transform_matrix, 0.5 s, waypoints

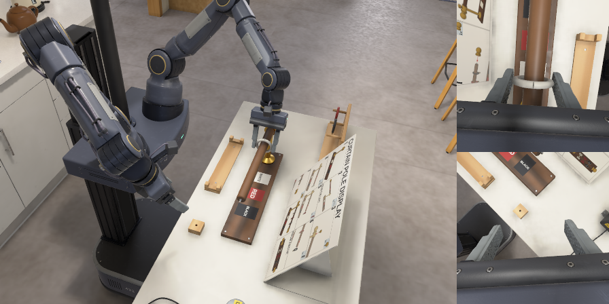R 358 -364 262, 32 38 -86, 77 -64 0, 90. L 502 -3 169, 2 -34 -94, -100 0 -2, 55. Base. Camera 682 -939 1022, -22 69 -68, 94 33 3
right matrix: 0.555 0.767 0.322 0.358 0.664 -0.641 0.385 -0.364 0.502 0.000 -0.865 0.262; gripper: 0.090
left matrix: -0.010 -1.000 0.017 0.502 -0.939 0.003 -0.344 -0.003 0.344 -0.020 -0.939 0.169; gripper: 0.055
base: 0.000 0.000 0.000

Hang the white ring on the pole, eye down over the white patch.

right matrix: 0.554 0.767 0.323 0.358 0.663 -0.641 0.385 -0.364 0.503 0.001 -0.864 0.262
left matrix: -0.010 -1.000 0.016 0.502 -0.940 0.004 -0.341 -0.001 0.341 -0.018 -0.940 0.167; gripper: 0.053
base: 0.000 0.000 0.001
